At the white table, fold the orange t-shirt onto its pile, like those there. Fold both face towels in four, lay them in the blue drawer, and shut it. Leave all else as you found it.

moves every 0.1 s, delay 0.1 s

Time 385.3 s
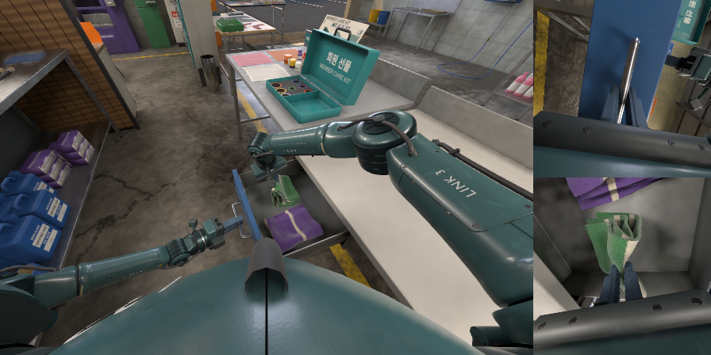C548 R503636365522595522410528466009e543548312 L474646331579517559516401507012e385590261 E500548

hold
hold
hold
hold
R497501499499501502500
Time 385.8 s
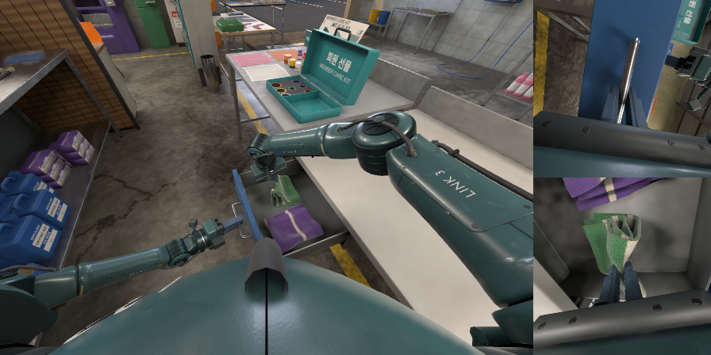C548 R503636365521595522410528466009e543548312 L474646331579517559516401507012e385590261 E500548

R494503498499500503500
R491505496499500504500
R488506495499500505500
R487508495499500506500
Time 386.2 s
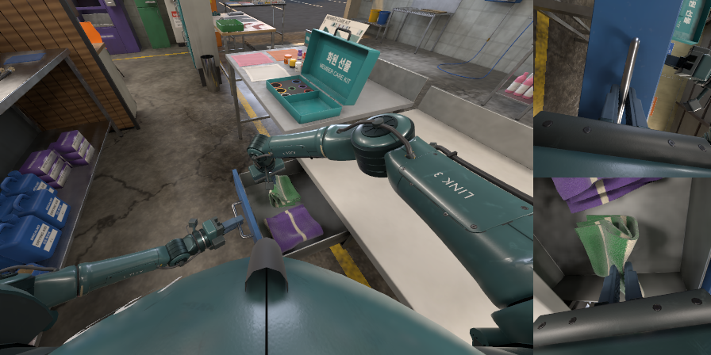C548 R500638364517596520409523466009e543549312 L474646331579517559516401507012e385590261 E500548

R486509495498500507500
R486510495498500507500
R486510495498500507500
R486512495497500508500
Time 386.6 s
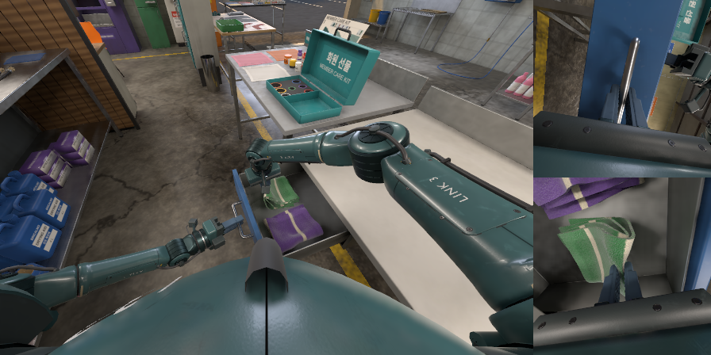C548 R494642362508598518407514465009e543552311 L474646331579517559516401507012e385590261 E500548

R488513496497500508500
R491514496497500508500
R493514498497499509500
R498513499497499508500
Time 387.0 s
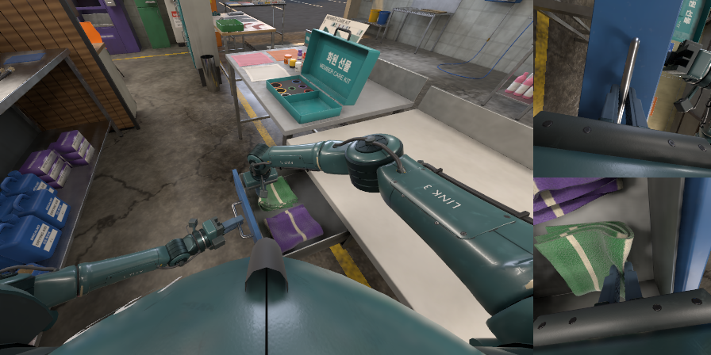C548 R490648360496599513406501465009e542558310 L474646331579517559516401507012e385590261 E500548

R501511501498500507500
R504508502498500505500
R505506502499500503500
R503503501500500502500
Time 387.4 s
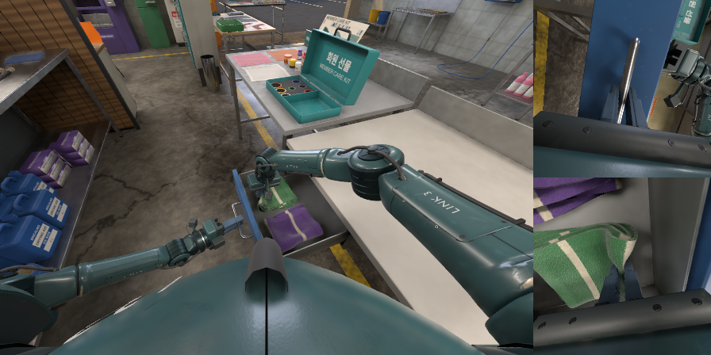C548 R490652360488599510407493465009e545562309 L474646331579517559516401507012e385590261 E500548

hold
hold
hold
R497498499500500499500
R493496497500500498510
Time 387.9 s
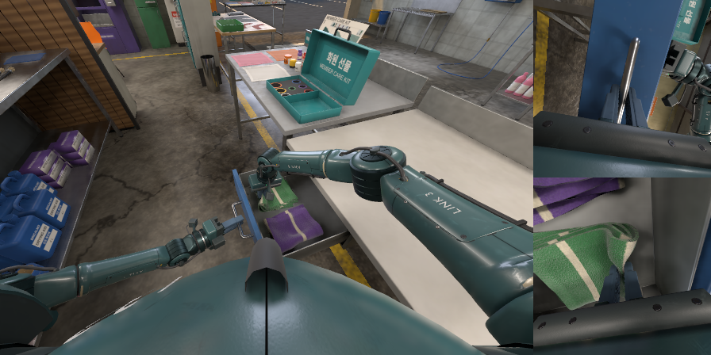C548 R491653360487599511407491465009e546563309 L474646331579517559516401507012e385590261 E500548

R492495496500500498500
R493496497501500498520
R495496498
R496496498500500499516
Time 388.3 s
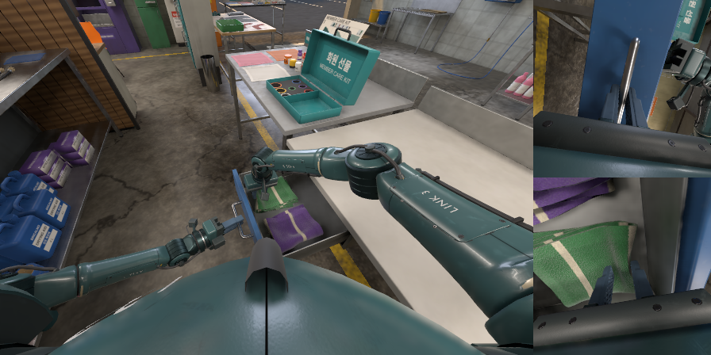C548 R488651359490599512407495464032e543561309 L474646331579517559516401507012e385590261 E500548

R499494499
R499493500
R500495500
hold
